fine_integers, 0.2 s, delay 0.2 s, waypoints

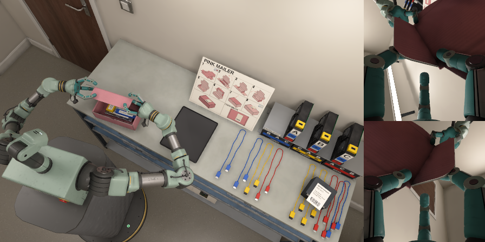R 491 -136 224, 31 95 -7, -44 21 87, 49, tips 0 -32 146, 28 16 147, -28 17 146. L 500 68 224, 24 -97 -8, 46 18 -87, 48, tips 0 31 146, 29 -16 147, -28 -16 146. Base. Camera -84 -607 1492, 39 13 -91, 30 -95 0
49134,-13623,22410,-1898,19602,16770,4862,0,-3171,14592,2806,1599,14673,-2831,1679,14626,49969,6833,22423,2646,19787,-17212,4804,0,3067,14596,2859,-1604,14673,-2826,-1625,14620,0,0,0

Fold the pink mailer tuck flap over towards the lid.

49912,-14426,21910,-1595,19375,16255,5023,0,-3204,14598,3039,1435,14637,-2933,1710,14652,50772,7611,21923,2375,19484,-16671,5108,0,3234,14617,3091,-1510,14678,-2851,-1649,14629,13,-29,3
